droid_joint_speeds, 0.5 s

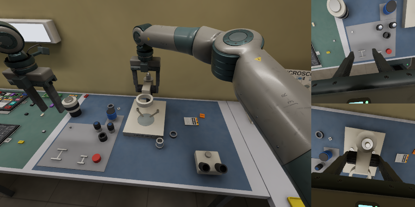R joints 103 -7 -105 50 -70 85 -124, 709 104 173, 1 0 -100, -2 -100 0, 92. L joints 114 72 -101 114 101 -98 41, 495 445 213, 0 0 -100, -1 -100 0, 61. Torso joints 600. Base. Camera 141 11 579, 75 7 -66, 9 -100 0

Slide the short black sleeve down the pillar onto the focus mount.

[-0.01, 0.00, 0.00, -0.01, 0.00, -0.01, -0.01, 0.14, 0.00, 0.00, 0.00, -0.01, 0.00, 0.00, 0.00, 0.52, 0.000, 0.000, 0.000, 0.000]
